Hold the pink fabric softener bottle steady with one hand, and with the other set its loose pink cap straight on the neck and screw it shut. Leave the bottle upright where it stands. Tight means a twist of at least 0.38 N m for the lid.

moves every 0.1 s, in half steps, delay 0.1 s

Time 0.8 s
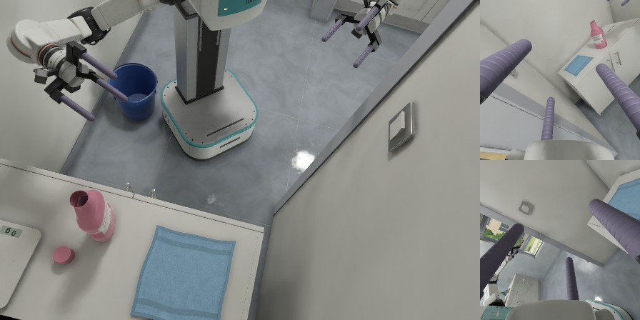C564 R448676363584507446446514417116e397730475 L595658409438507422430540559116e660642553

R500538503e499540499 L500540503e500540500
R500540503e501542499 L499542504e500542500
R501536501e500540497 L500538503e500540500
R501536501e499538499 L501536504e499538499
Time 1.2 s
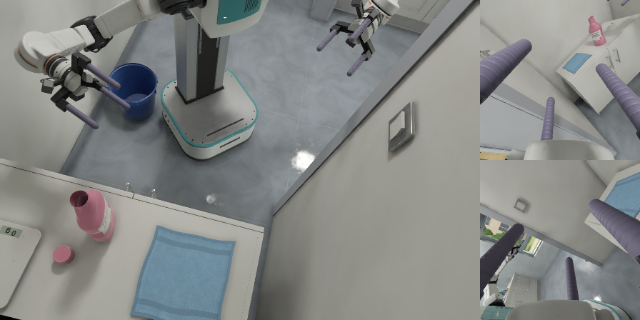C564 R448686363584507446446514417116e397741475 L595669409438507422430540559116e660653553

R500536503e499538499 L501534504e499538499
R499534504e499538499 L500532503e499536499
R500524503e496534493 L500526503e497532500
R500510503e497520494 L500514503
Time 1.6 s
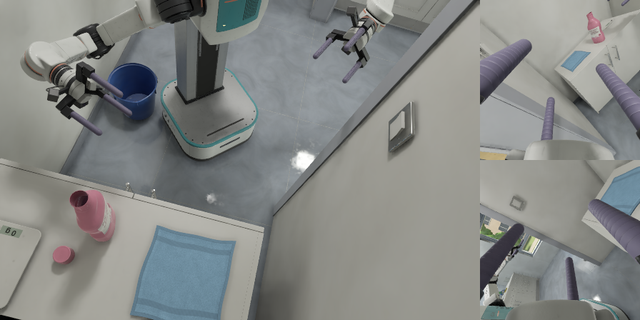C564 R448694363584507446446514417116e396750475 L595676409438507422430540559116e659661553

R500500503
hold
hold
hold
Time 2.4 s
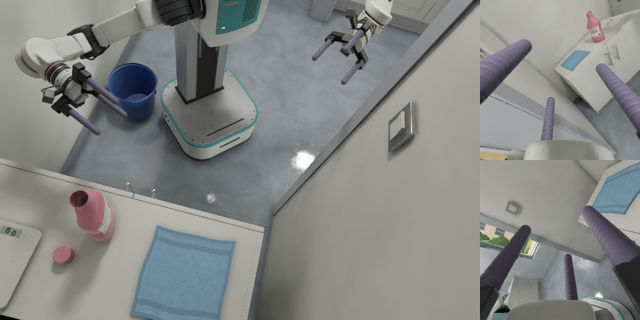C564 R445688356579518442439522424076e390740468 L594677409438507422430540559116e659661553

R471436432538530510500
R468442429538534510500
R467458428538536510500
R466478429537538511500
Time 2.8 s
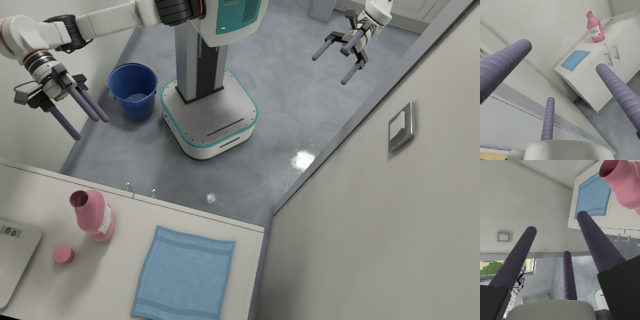C564 R438676340562542434422536449076e384716453 L595677409438507422430540559116e659662553

R464498428535540510500
R464514428533542510500
R466530429530542510500
R471538435526538508500
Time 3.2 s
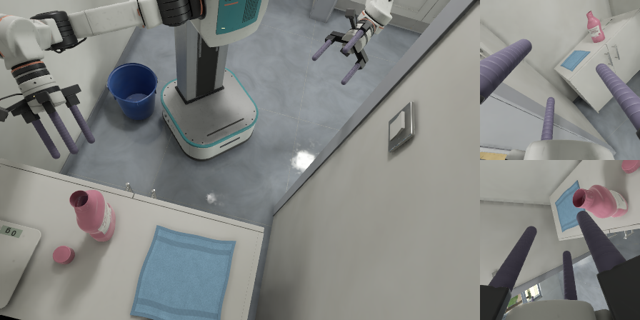C564 R432678325541561432410539480076e386705442 L595677409438507422430540559116e659661553

R484536453516524507500
R498532476504510504500
R501518493
hold
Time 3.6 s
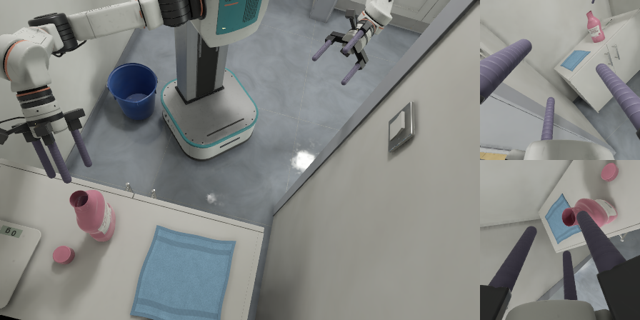C564 R430686316529569434407536497076e389700435 L594677409438507422430540559116e659661553

hold
hold
hold
hold
hold
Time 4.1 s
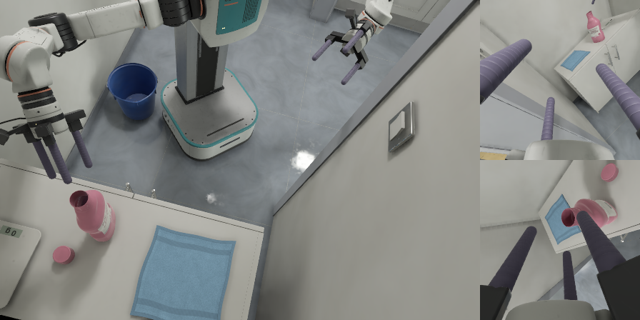C564 R430686316529569433407536497076e388700435 L595677409438507422430540559116e659661553

R500494506
hold
hold
hold
R503514491
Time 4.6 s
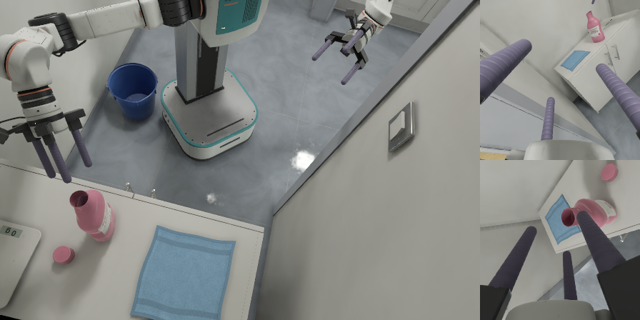C564 R430686316529569433407536497076e388700435 L594677409438507422430540559116e659661553

R504532482
R505546472501502501500
R507550467
R508544469
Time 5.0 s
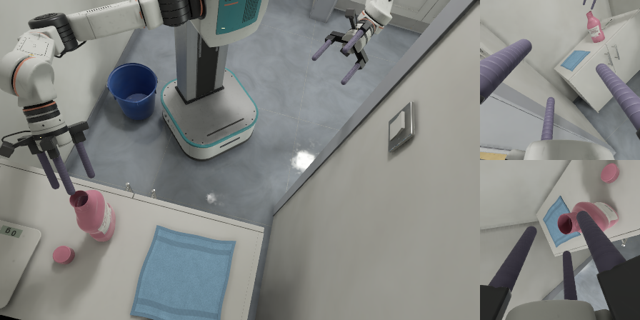C564 R431696310528569434407536498076e389700434 L594677409438507422430540559116e659661553

R511536472
R514532472
R514530472
R511526474
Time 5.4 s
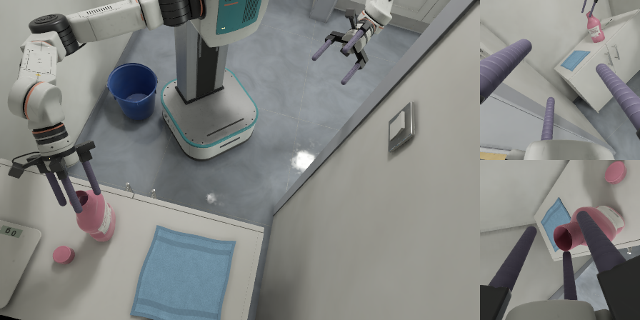C564 R433704303528570434407536498076e390700431 L595677409438507422430540559116e659661553

R510518482499500499466
R507508490
R503500497
hold
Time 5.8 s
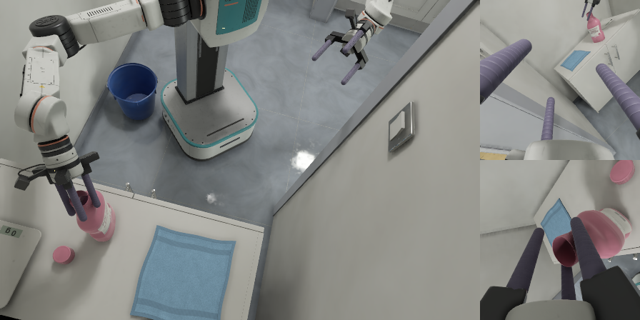C564 R435707299528569434407536498050e391699430 L594677409438507422430540559116e659661553

hold
hold
hold
hold
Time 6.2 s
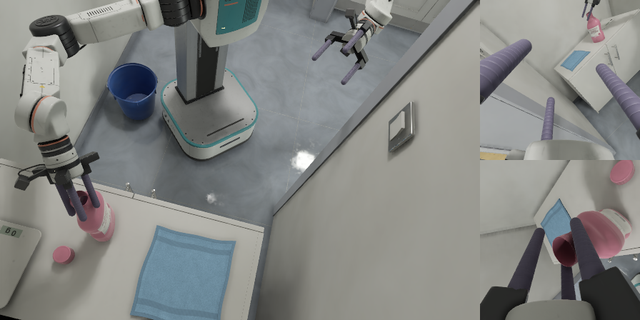C564 R435707299528569433407536498050e391699430 L594677409438507422430540559116e659662553

R503478508 L487508490506498506500
R506462514 L472518475510498513500
R520462511500504500500 L459524465514496517500
R534478508499508501490 L455528461519494521500
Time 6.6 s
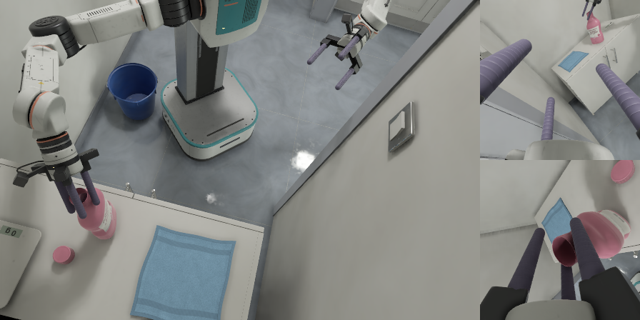C564 R435704300528569433407536498050e391699430 L590680404438508422427532561116e660662549

R542486508500510500500 L455530461519496521500
R540488508500510500500 L459526465516496518500
R538490507500508500500 L462522468513496518500
R537492505500508500500 L463522469513496518500
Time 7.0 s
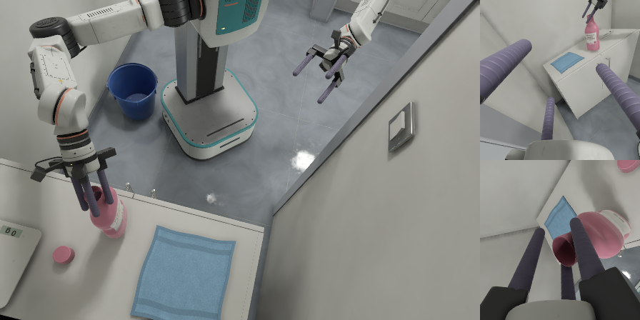C564 R444702301523569431407536505049e392698427 L580686395439509421422512561116e662666535

R534492505501508501500 L466522469514496517500
R533492507500508500500 L467520473513496515500
R533492507499508499500 L467520473511496514500
R534492508500508500500 L466520472511494517500
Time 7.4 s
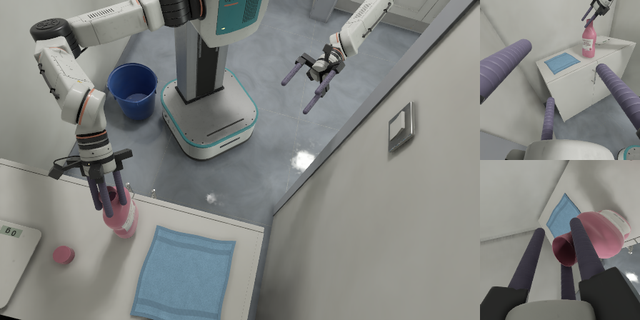C564 R453703301518569430408536512049e394696425 L571692386441510420419494559116e664680519

R542490505501510501500 L457526463516494521500e490570431
R552492507500512500500 L449534452520494525500e478560420
R558492507500514500500 L439536445521492527500e468568410
R561494507501514499500 L433540442521492530500e460582410
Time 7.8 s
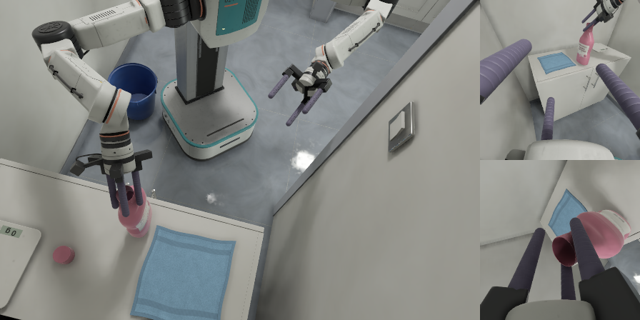C564 R463703302511569429409536521049e398694419 L560700375443512419420471552116e660695502

R567490507500514500500 L432538441521492530500e449584410
R565494511500516500500 L433542442523492531500
R565492508500516500500 L433542440523490531500
R565490508500516500500 L433542440523490531500
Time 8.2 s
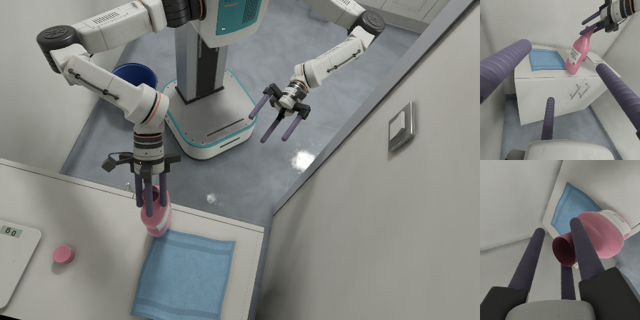C564 R478703303503569428412536531049e406689411 L545709360445513418427444540116e647713484

R562492508500516500500e548486454 L432542441523492531500
R564492510500514500500e553484454 L432542441521492530500
R565494508500514500500e552482459 L433546442520490528500
R564488507499516499500 L436552445520490528500
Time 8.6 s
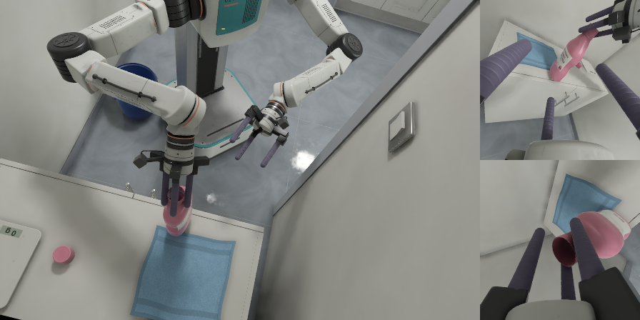C564 R492703303494569428416536542049e417685401 L530720346447514416441423524116e629728471

R565492508501516499500 L449560455516492521500
R564492510500516500500 L463570466509496514500
R558490510500514500500 L479562482503498508500
R548490508500510500500 L490546493
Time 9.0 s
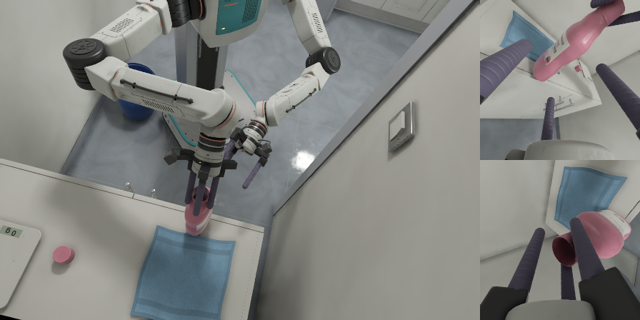C564 R504703304486569429422536551049e427681395 L522733337448515416450415515116e617736467

R528490508500506500500 L497522500
L499504504
R500494506 L499498504
R499494504500500500500
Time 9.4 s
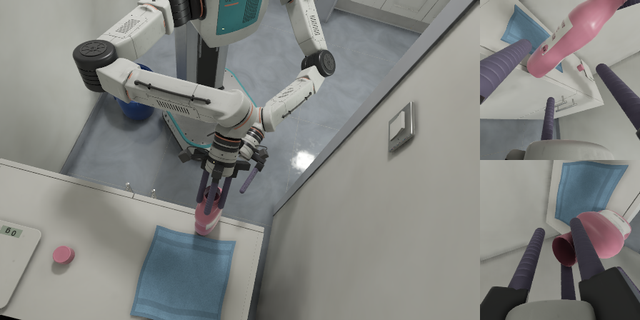C564 R509702305483569430424536554049e433679392 L521737337448515416451414515116e614741468

hold
hold
R503492506
R503490506 L501494507
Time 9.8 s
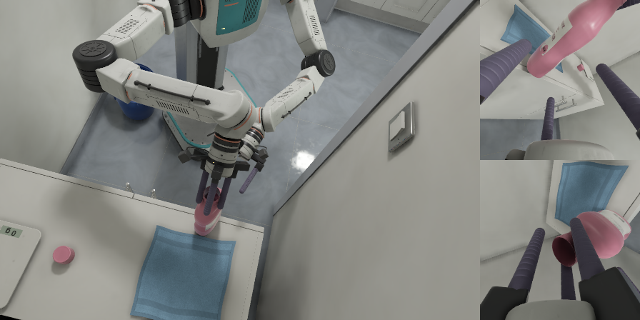C564 R509703305483569430424536554049e434679392 L521738337448515416451414515116e614741468

hold
L503494506
hold
hold
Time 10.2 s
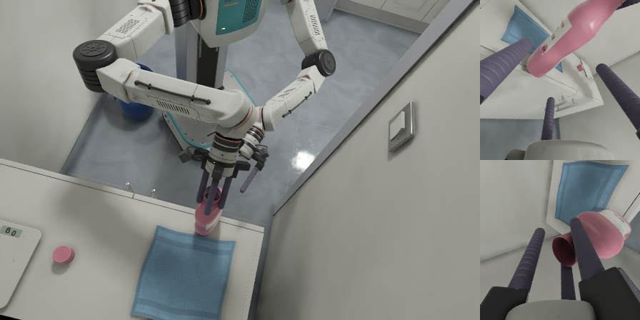C564 R509702305483569430424536554049e434679392 L521737337448515416451414515116e614741468

R501504507
R501514507
R500520506
R501514504
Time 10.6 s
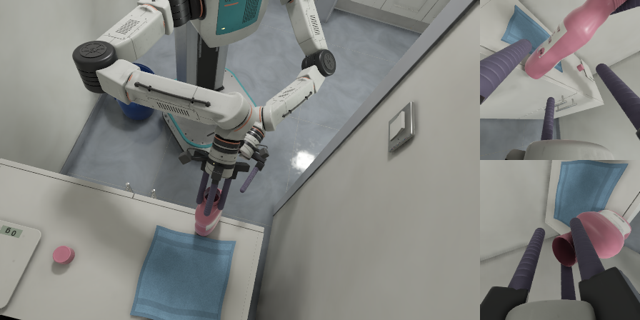C564 R509706305483569430424536554049e433680392 L521737337448515416451414515116e614741468

R503504506
hold
L500498503
hold
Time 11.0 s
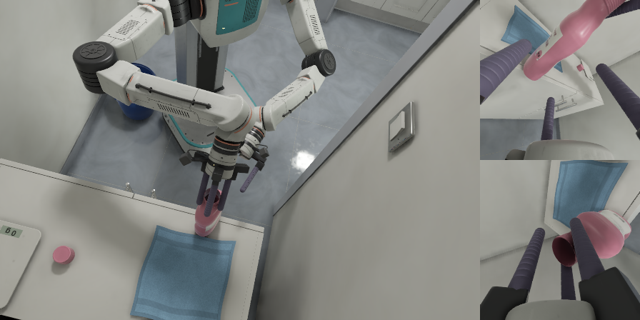C564 R509707305483568429424536553049e433681392 L521737337448515416451414515116e614741468

hold
hold
L487502485500498500500
L476506465501496499500
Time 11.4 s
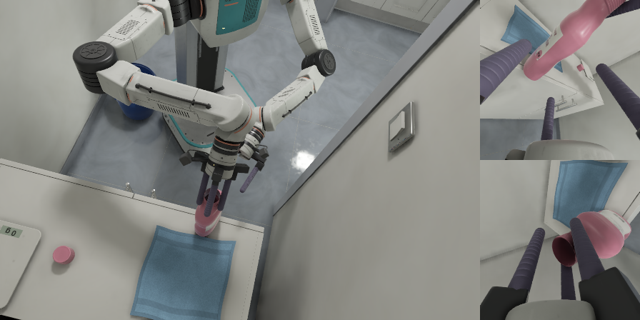C564 R509707305483569429424536553049e433681392 L521737336449515416451414515116e614741468

L469508452
L467508448500498500500
L467506448
L467506448
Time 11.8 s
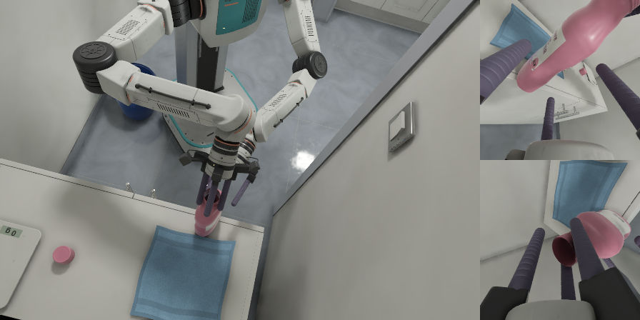C564 R509707305483569430424536554049e433681392 L514740325450515415450414514116e604738461

L467506448
L467508451
L473506459
L481502468500500500460
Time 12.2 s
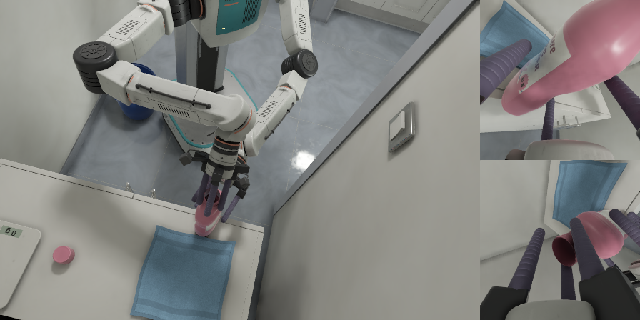C564 R509707305483569430424536554049e433681392 L507742313450515415450414514116e590729453

L491498483
L500494497
R501498504
hold
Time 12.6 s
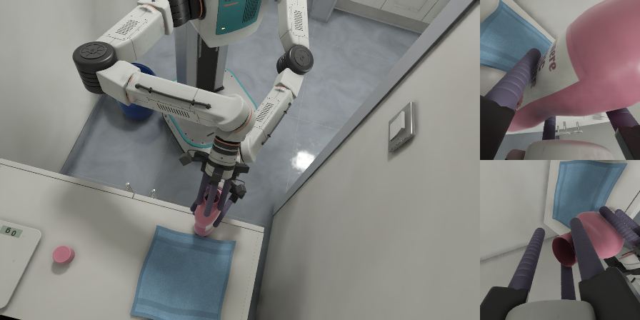C564 R509707305483569430423535554049e433681392 L505743309450515415450415514085e583722450

hold
hold
hold
hold
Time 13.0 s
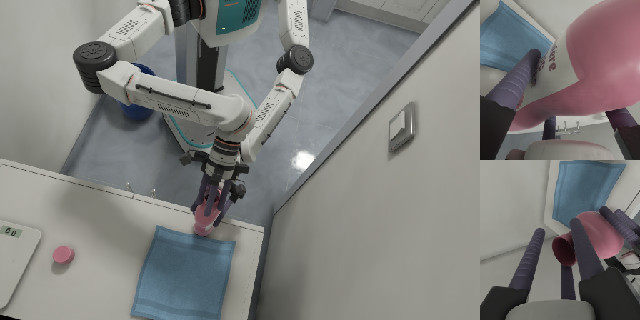C564 R509707305483569430423535554049e433681392 L505743309450516415450415514084e583722450

hold
L499496507
L497496509
hold
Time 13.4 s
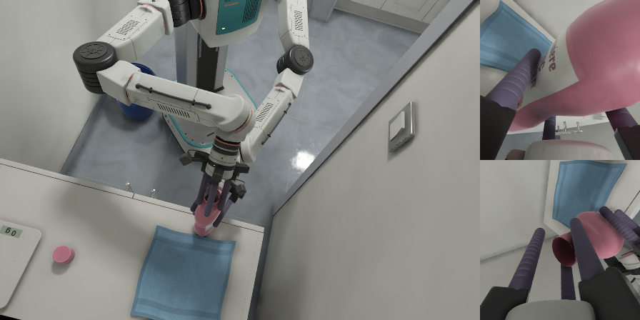C564 R509707305483569430423535554049e433681392 L505743309450516415450415514084e583722450

L497494509
hold
hold
R501492504500500500500
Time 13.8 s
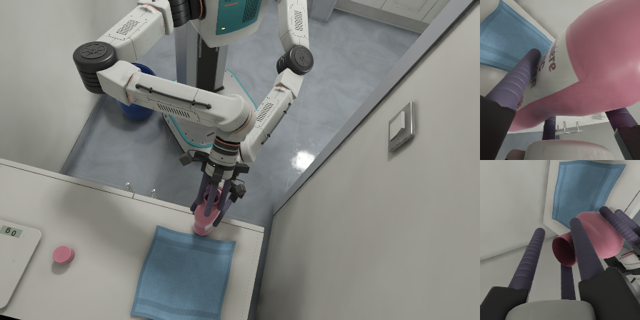C564 R509707305482569430423535554049e433680392 L505743309450516415450414514084e583722450

hold
hold
hold
R500492506500500500500
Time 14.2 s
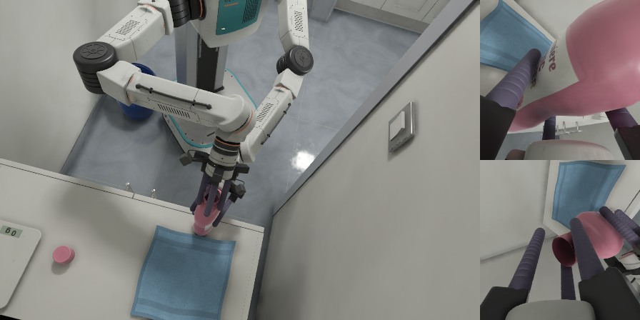C564 R509707305482569430423534554049e434680392 L505743309450516415450414514084e583722450

hold
L500496508
hold
hold
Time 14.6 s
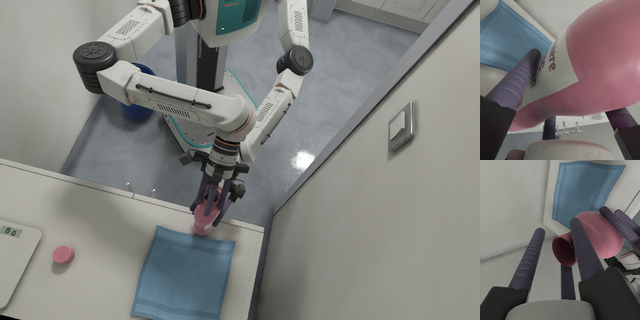C564 R509707305482569430423534554049e433680392 L504743309450516415450414514084e583722450

hold
hold
hold
hold
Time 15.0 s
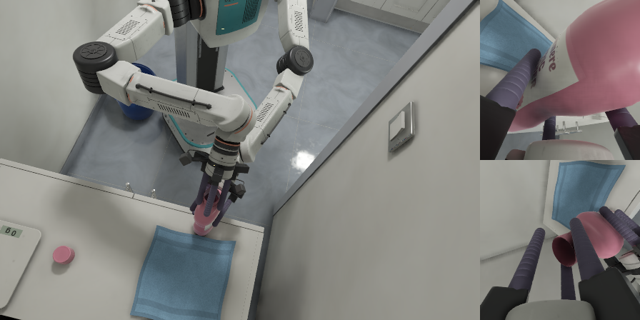C564 R509707305482569430423534554049e433680392 L504743309450516415450414514084e583722450

R501496504500500500529
hold
hold
hold
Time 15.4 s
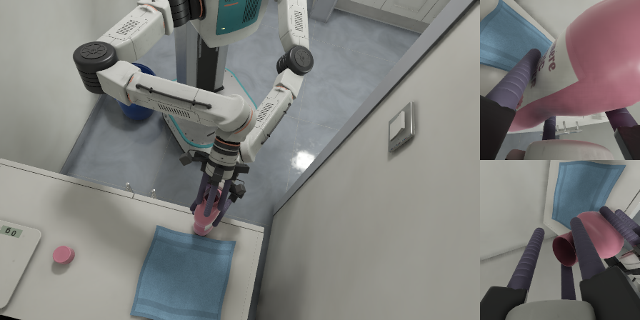C564 R509707305482569430423535554060e434680392 L504743309450516415450414514084e583722450

hold
hold
hold
hold
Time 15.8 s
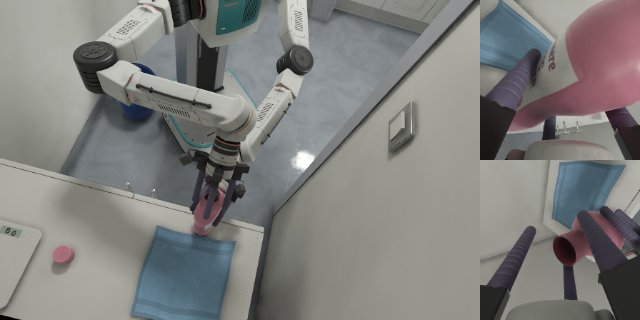C564 R509707305482569430423534554078e434680392 L504743309450516415450414514084e583722450

R501492507499500499500
R506476520497500497500
R509456534
R512440545
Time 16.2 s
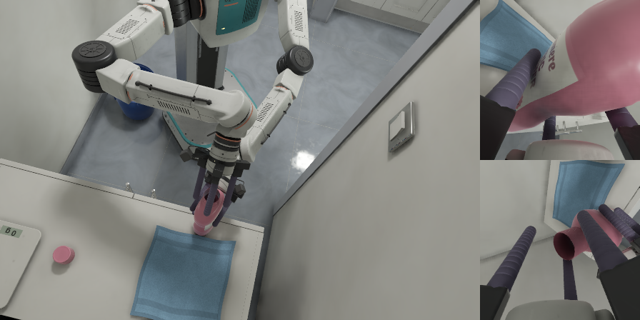C564 R510703309483569429424536553078e433678393 L504743309450516415450414514084e583722450

R505436547501498504506
R479446538506488514500
R446466523510476524500
R414496499513464535500
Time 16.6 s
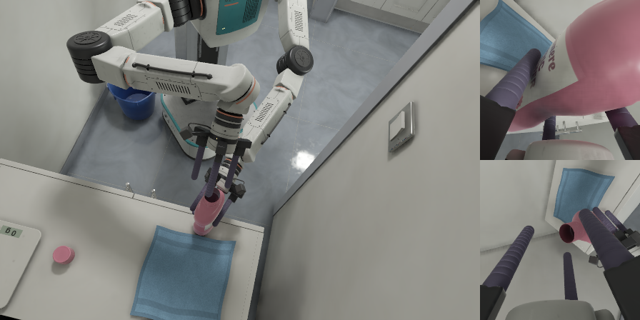C564 R507692316483569430418529549084e431674395 L505743309450515415450414514084e583722450

R397520482514458542500
R391528477516456544500
R392528478516456544500
R391526479514456542500
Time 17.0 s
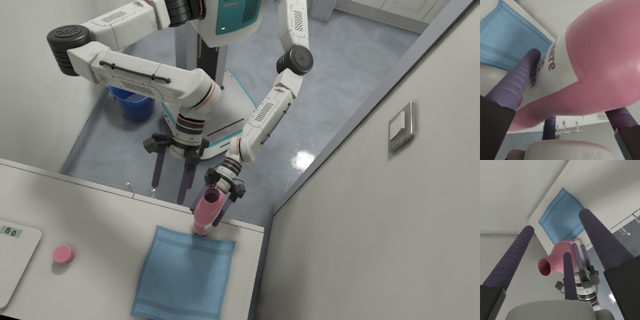C564 R484697311483572432402496520084e417678403 L504743309450516415450414513084e583722450

R390526478514456542500
R391526477516454544500
R392528478514454542500
R395526481514456540500
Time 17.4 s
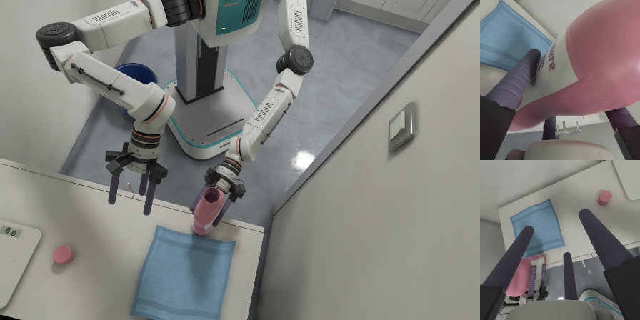C564 R457705304483574435410461479084e403688413 L504743309450516415450414513084e583722450

R397524479514456540500
R397524479514456540500
R397526479514456540500
R395530478514456540500
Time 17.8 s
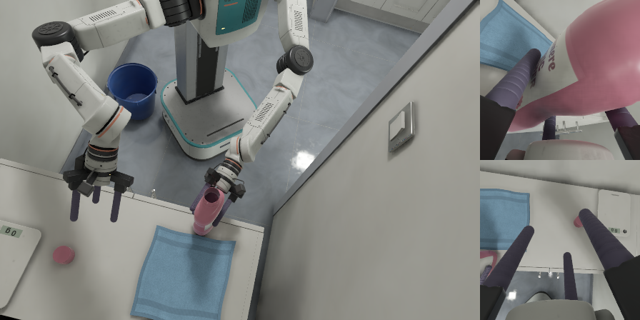C564 R433711298482576437438442447084e398694419 L504743309450516415450414513084e583722450

R399538477513456538500
R409556475513460532500
R423570472510468527500
R450584473506480517500
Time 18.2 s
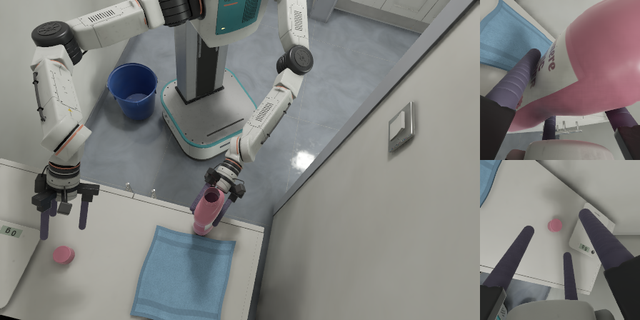C564 R413724291481577439473437428084e396697422 L504743309450516415450414513084e583722450

R476592479501492507500
R491574486
R500548492
R503520497
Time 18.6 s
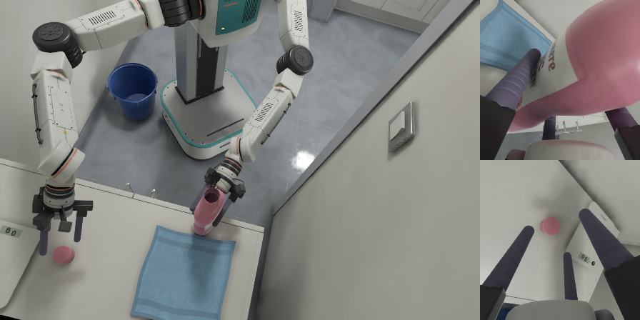C564 R409741287481577439477437426084e396698421 L504743309450516415450414514084e583722450

R503504503
hold
hold
R499514496
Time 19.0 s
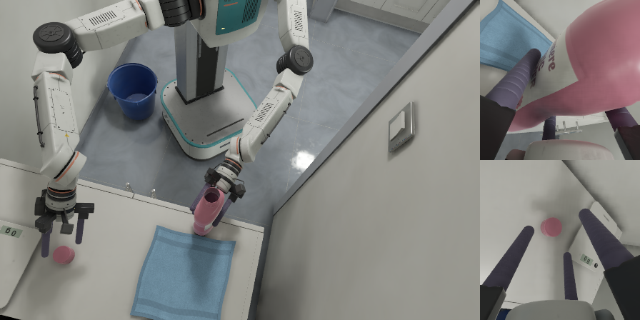C564 R409742287481577439477436426084e396698421 L504743309450516415450414514084e583722450

R496536487
R494548480
R493548479
R493542479
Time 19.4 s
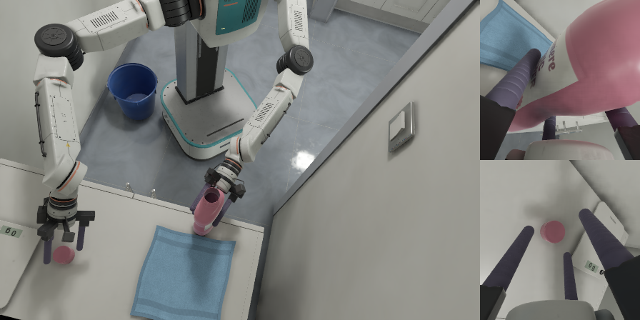C564 R408753282481577439477437426084e399696417 L504743309450516415450414513084e583722450

R493534479
R494526480
R493520484499500501460
R496510493499500501460
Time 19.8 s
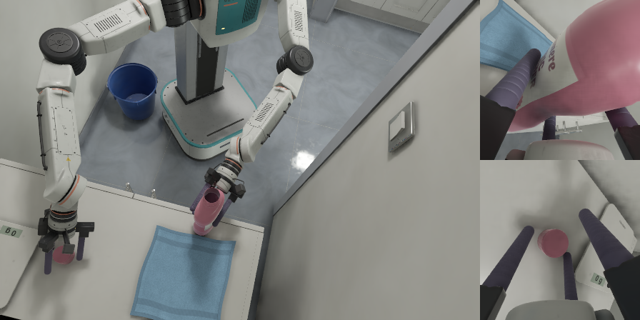C564 R406760277481577439477436426084e403694412 L504743309450516415450414513084e583722450

R500500500500500500460
R501496504500500500471
hold
hold
